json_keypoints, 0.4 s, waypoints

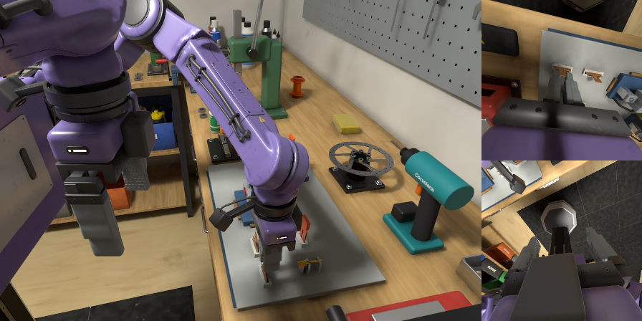R 346 -96 280, 0 0 -100, 0 -100 0, 94. L 526 16 59, 0 0 -100, -22 98 0, 12. Base. Camera 483 -368 527, -2 83 -55, 100 1 -1
{"right": {"points": [345.7, -95.7, 400.3, 345.8, -38.7, 280.3, 345.8, -152.7, 280.3]}, "left": {"points": [526.1, 15.7, 179.1, 522.6, 31.4, 59.2, 529.6, 0.4, 59.1]}, "base": [0.0, 0.0, 0.000]}

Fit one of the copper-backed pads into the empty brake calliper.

{"right": {"points": [345.9, -95.4, 400.3, 346.0, -38.4, 280.3, 346.0, -152.4, 280.2]}, "left": {"points": [525.7, 20.4, 221.6, 523.8, 30.5, 101.6, 527.0, 10.8, 101.6]}, "base": [0.1, 0.0, 0.000]}
